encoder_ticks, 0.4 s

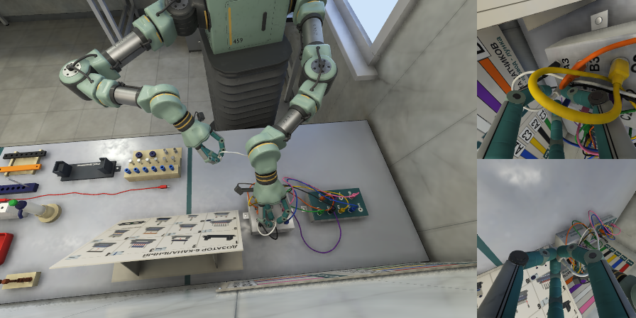R joints 68 68 -71 129 90 -67 35, 467 -220 149, 43 44 -79, 56 56 61, 4, tips 0 -8 142, 11 3 143, -11 4 143. L joints 84 -12 -96 47 75 -78 96, 705 -105 106, 61 2 -79, -79 -8 -61, 18, tips 0 16 146, 15 -8 146, -15 -8 146. Torso joints 353. Base. Camera 802 -242 777, -44 12 -89, 28 96 0
2821,2823,1239,3518,3077,1285,2449,4,0,-8,142,11,3,143,-11,4,143,3001,1914,950,2581,2903,1163,3140,18,0,16,146,15,-8,146,-15,-8,146,353,0,0,2048

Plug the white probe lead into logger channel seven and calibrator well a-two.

2820,2823,1239,3518,3077,1285,2450,12,0,-7,142,-17,0,124,17,0,125,3001,1915,950,2580,2903,1164,3140,11,0,11,145,9,-5,144,-8,-5,144,353,0,0,2048
